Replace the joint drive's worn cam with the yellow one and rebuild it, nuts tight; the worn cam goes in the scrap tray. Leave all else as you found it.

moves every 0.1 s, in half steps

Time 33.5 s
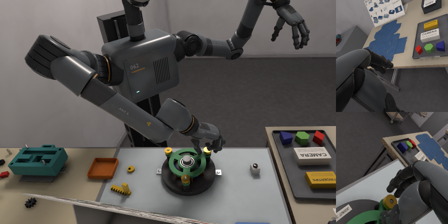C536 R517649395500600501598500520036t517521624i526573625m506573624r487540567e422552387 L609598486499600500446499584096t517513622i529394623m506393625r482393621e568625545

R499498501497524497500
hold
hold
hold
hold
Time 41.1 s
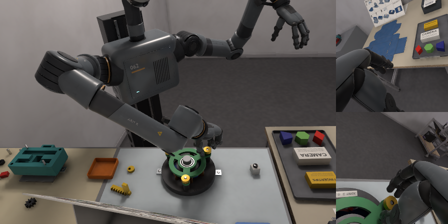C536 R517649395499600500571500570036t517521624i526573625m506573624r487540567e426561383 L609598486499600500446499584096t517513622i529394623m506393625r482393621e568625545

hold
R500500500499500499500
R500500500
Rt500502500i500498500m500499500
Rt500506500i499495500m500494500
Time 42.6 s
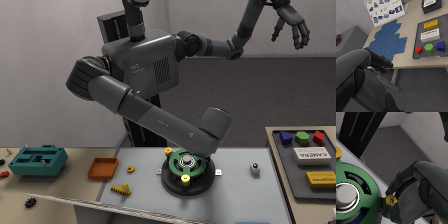C536 R517649394501600500488500599017t518530623i525563624m506563623r487541562e442568383 L609599486499600500446499584096t517513622i529394623m506393625r482393621e568625545

R502500509499392501500t502528489i499488496m500488495r500500497
R502500509497392503500t502524491i499490497m500490496e579508538
R501500510497394503500t501521493i499492498m500492497r500501497e569496542
R501500510497392503500t500518495i500494499m500494498
R501500510499392501500t499516495m500495498r500501498
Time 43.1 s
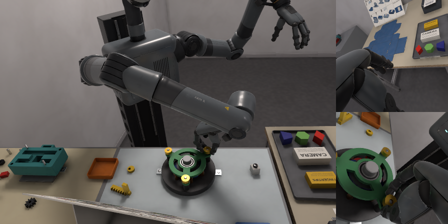C536 R517649394500600500410501545018t519529623i525564624m506562623r487541558e461570392 L609599486499600500446499584096t517513622i529394623m506393625r482393621e568625545

R500500508499392501500t498516495r500501498
R500500508499394501500t498515496m500496499
R501500510499394501500t498517495m500495498r500501499e507456529
R500500511499392501500t498519494i499491497m500493497e496448525
R498500510497392500500t498517494
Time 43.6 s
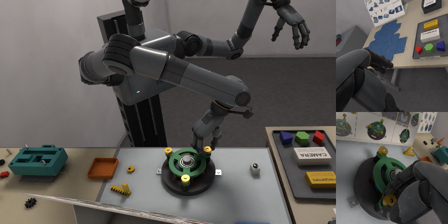C536 R517649394500600500413500450018t518530623i525565625m506563624r486543556e464560400 L609599486499600500446499584096t517513622i529394623m506393625r482393621e568625545

R498498510497392500500
R497498508499392501500t499518494i499489497m500491497
R498498507499394501500t500520493i499487496m500489496
R498498507499394501500t500520493m500488495e444460492
R498498507500392500500
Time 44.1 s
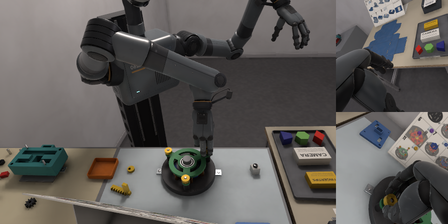C536 R517649394500600500493500400017t516531622i525565625m506565625r486543556e453549399 L609599486499600500446499584096t517513622i529394623m506393625r482393621e568625545

R497498506500394500500t501519494
R497498506499394499500e416486474
R498498504499394499500
R498498504500394500500t503518494i499489496
R498496504499424499500
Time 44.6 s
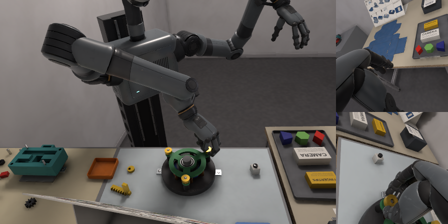C536 R517649394499600500577500437018t515530623i525564624m506565624r486543556e431547391 L609598486499600500446499584096t517513622i529394623m506393625r482393621e568625545

R498498504500466497500i499490497m500489496
Re494496503
Rt503517495i499491497
Rt504519494i499489497m500488496
Rt504518494i499490497m500490496
